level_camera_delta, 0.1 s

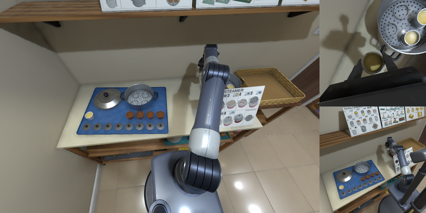R 354 608 762, 18 95 24, 78 1 -62, 58. Base. Head -6 54. Camera 1593, 0 81 58, 100 0 0

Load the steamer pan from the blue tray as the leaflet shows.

R499500500500500500490 B500445501 E500500
